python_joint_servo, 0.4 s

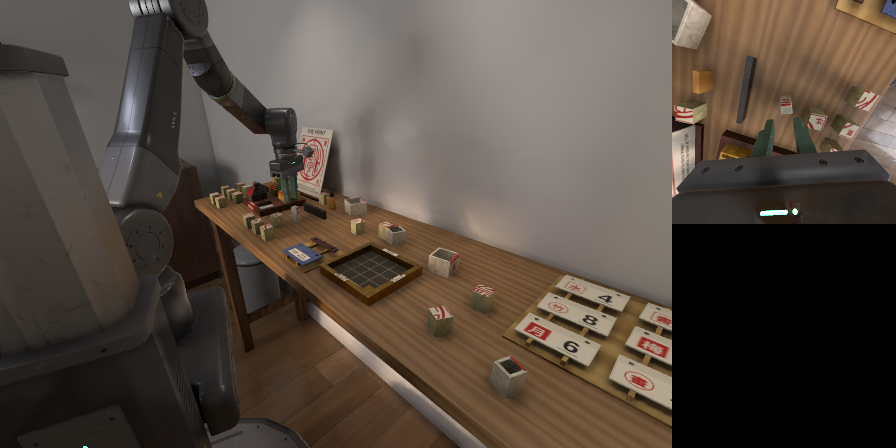R joints 36 41 80 0 58 104, 447 -365 83, 0 1 -100, -64 77 0, 27. Torso joints 403. Base. Camera -484 -179 396, 86 -31 -41, -36 -93 -6
arm.servo_j([0.634, 0.723, 1.401, 0.008, 1.016, 1.810])
arm.gripper.move(0.027)
torso.move(0.403)
base.move(0.000, 0.000, 0.000)

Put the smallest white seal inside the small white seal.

arm.servo_j([0.658, 0.714, 1.429, -0.002, 0.997, 1.763])
